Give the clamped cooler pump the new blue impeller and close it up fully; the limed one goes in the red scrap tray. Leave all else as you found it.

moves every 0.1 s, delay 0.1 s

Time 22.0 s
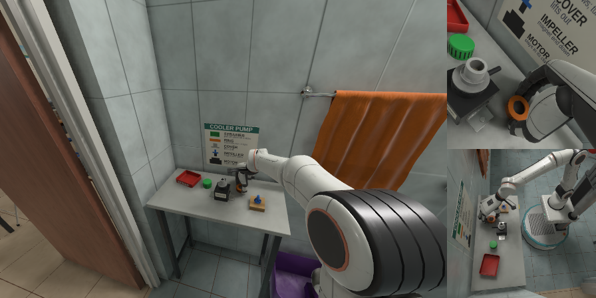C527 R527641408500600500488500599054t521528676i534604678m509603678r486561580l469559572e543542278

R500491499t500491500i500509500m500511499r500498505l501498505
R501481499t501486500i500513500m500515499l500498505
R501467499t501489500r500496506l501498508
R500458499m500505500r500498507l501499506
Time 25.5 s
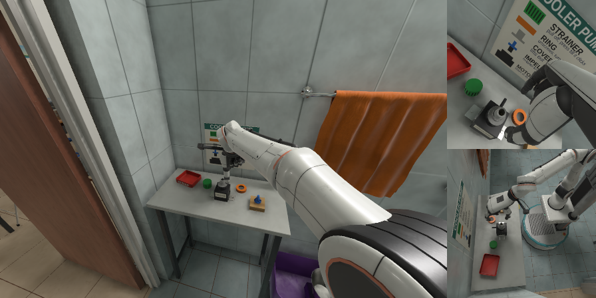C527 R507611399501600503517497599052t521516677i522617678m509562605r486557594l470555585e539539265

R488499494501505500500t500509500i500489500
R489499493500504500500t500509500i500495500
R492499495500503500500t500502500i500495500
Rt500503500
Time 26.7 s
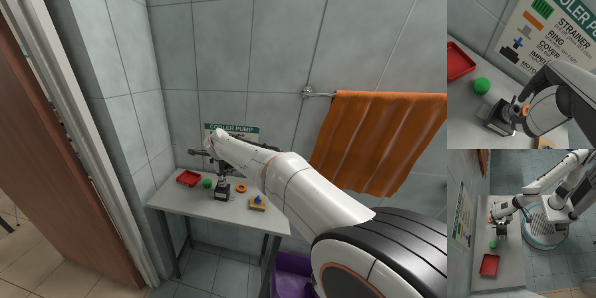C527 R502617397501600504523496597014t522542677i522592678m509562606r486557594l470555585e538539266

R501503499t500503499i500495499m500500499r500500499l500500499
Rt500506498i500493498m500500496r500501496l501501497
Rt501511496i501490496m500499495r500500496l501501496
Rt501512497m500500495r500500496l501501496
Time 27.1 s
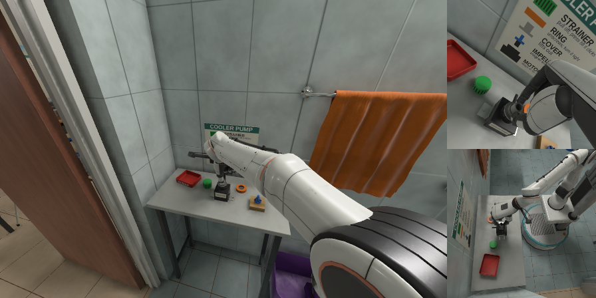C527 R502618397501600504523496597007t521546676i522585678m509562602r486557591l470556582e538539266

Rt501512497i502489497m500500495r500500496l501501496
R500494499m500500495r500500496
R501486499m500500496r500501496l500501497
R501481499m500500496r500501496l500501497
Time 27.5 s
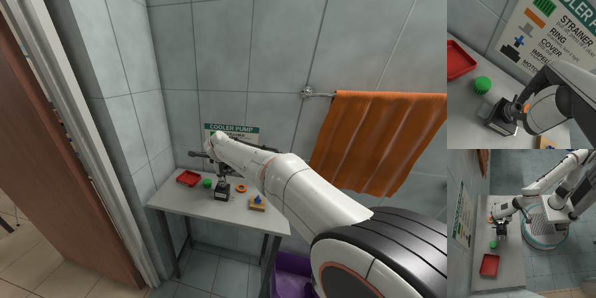C527 R501616397501600504523496597006t522546676i523585678m509562596r486557586l470557578e538539266

R501481499m500500496r499501496l500501497
R501486499m500500496r499501496l500501497
R501493499m500501496l500501497
hold
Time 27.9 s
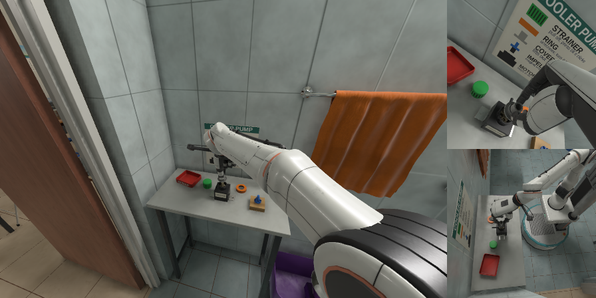C527 R501610397501600504523496597007t522546676i523585678m509562591r486559581l469559574e538539265

Rm500502498r500502498
hold
R503499495
R507499488500499500500
R512498478500498500500
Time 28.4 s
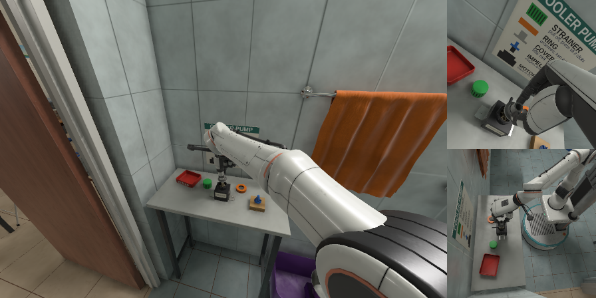C527 R503611395501600504522496597008t522546676i523585678m509564589r486560580l469559573e539539263

R518498469500497500500
R522500461500497500500
R523503458500496500500
R521512461499496500500
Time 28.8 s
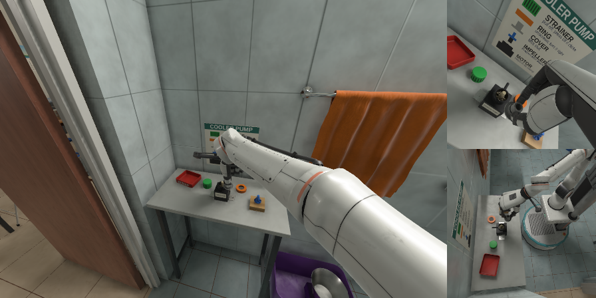C527 R511611380501600505517495598008t522546676i523585678m509564589r486560580l469559573e546538246

R517527469499497500500
R511539481
R505545491
R501541498
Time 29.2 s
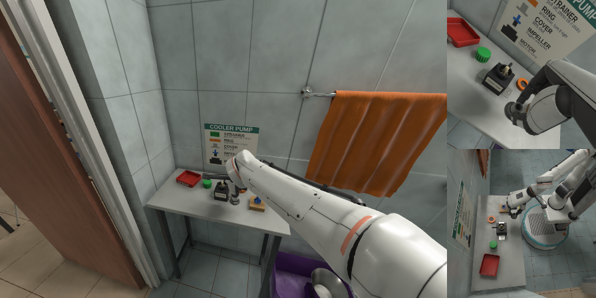C527 R516626370501600504515496599008t522546676i523585678m509564589r486560580l469559573e549539239

R500533500
R501523499
R501513499
R501506500
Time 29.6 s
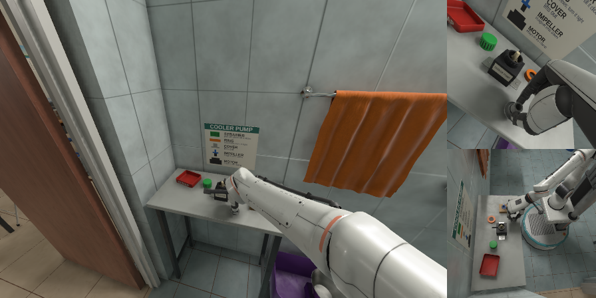C527 R516637370501600504515496599008t522546676i523585678m509564589r486560580l469559573e547538242

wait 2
R500500499
hold
Rt501506499i501495499
Rt500499500i500499500
R501499500i500501500
Rt500498500i500501500
Rt500499500i500502500
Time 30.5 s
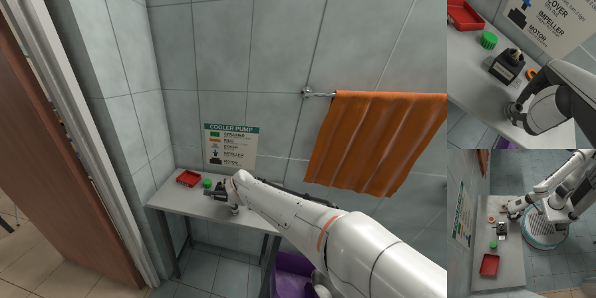C527 R516637370501600504515496599010t521544677i523586678m509564589r486560580l469559573e547538243

R501499499t500498500i499503500
R501494499t500492500i499509500m500497504r500500504l501498503
R500486499t500490500i499512500m500499505r500498505l501497505
R500475500t500492500m500499510r500496506l501497508
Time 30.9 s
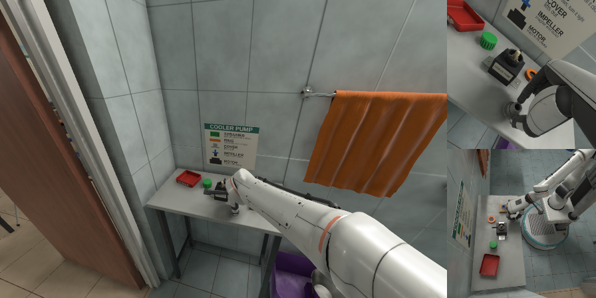C527 R516635370501600504515496599021t521537677i522595678m509562593r486559583l470557576e548538241

R500464501m500501507r500498507
R496458508m500500504r500499506l500499505
R491460518500502500500m499500503r500501505
R485471529500503500500m499500503r500500503l501500503
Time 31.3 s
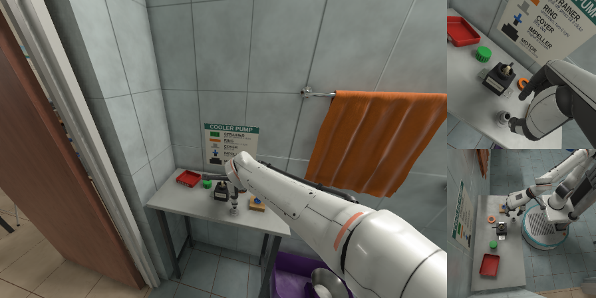C527 R514619374501600504516496599027t521533677i522600678m509562600r486557591l469555583e548538242

R480484537501503500500m500500503r500500503l501500502
R478495540501503500500m500500503
R479499539501504500500m500500503
R483500531
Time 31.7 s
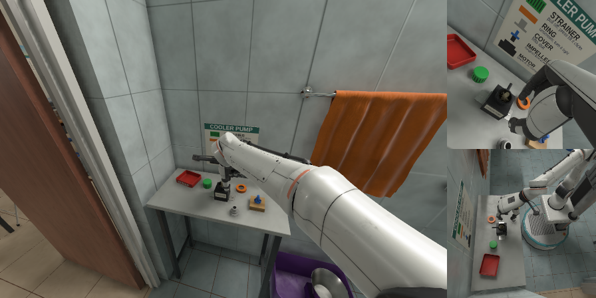C527 R505614390501600504521496598027t521533677i522601678m509562604r486557594l470555585e541538259

R489500521502502500500
R495499511m500500501
R498499504
hold
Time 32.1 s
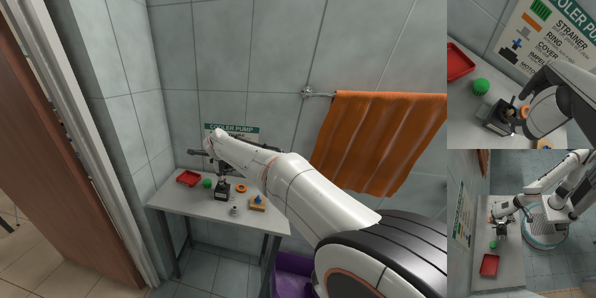C527 R501614397502600505523495597027t521533677i522601678m509562605r486557594l470555585e538539265

hold
hold
R501507499t500506500i499494500
R501515500t500511500i500488500
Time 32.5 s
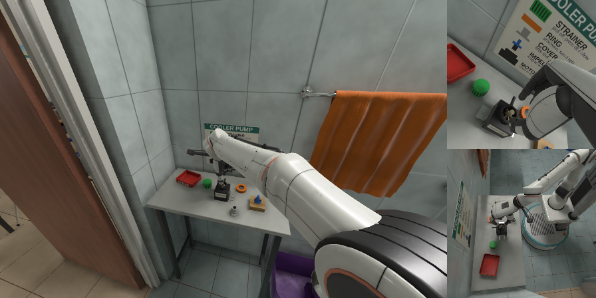C527 R501616397502600506523494597025t521534677i521599678m509562605r486557594l470555585e538539265

R501516500t500512500i500487500
R501511499t500511500i501486500
Rt500510500i501494500
Rt500503500i501493500
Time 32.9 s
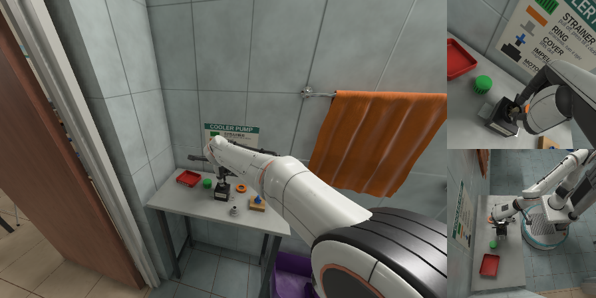C527 R501620397501600506523494597003t521548677i522583679m509562605r486557594l470555585e538539266

Rt500504500
R501500499t500502499i500496499
Rt501506498i501494497m500500497r500501497l500501498
Rt501509497i502491496m500499495r500500496l501500496
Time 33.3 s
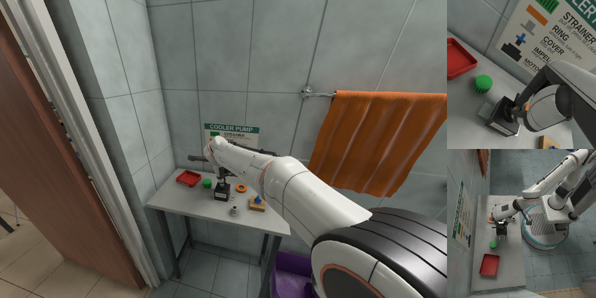C527 R501621397502600506523494597000t521551676i523580678m509562605r486557593l470555584e538539266

Rt501510497i502491497r500500496l501501496
Rt501510497i501490497m500500495r500500496l501501496
Rm500500495r500500496l501501496
Rt501510497r500500496
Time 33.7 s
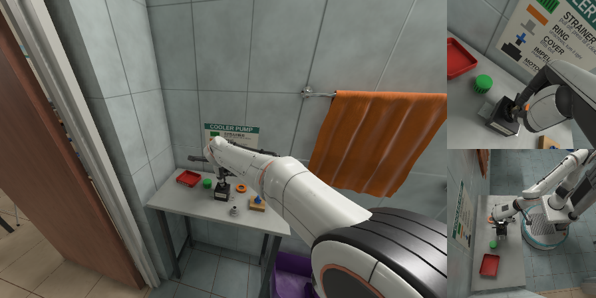C527 R501621397502600506523494597000t521551676i523579678m509562598r486557587l470557579e538539266

R501494499t501511497m500500496r499501496l500501497
R501488499m500500496r499501496l500501497
R501485499i502490497m500500496r500501496l500501497
R501485500i502489496m500500496r500501497l500501497
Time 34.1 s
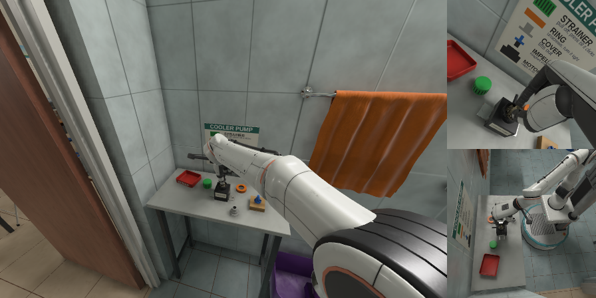C527 R501617397502600506523494597000t521552676i523580678m509562593r486558583l470558575e538539265

R501481500
R501478499m500501497r499502498l500501498
R501478499
R501483499
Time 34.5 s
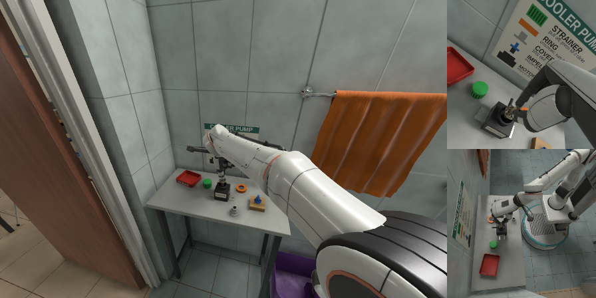C527 R501609397501600506523494597000t521551676i523579678m509563590r486560580l469559572e539539264

R501491499i501490497m500501499r500502499
hold
R501499499
hold
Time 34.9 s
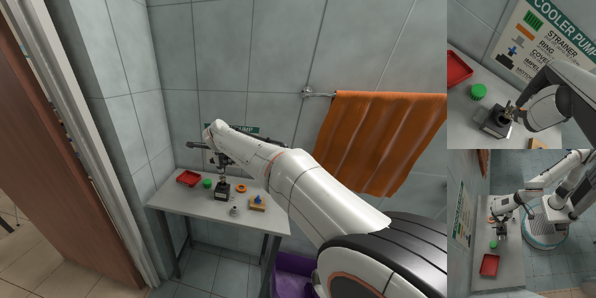C527 R501607397502600506523494597000t521552676i523579678m509564589r486561579l469559572e539539264

R499499500
R492499504500499500500t501510497i501491497
R483499509500498500500t501509497i501492497
R471499515500497500500
R461499520500496500500t501508497
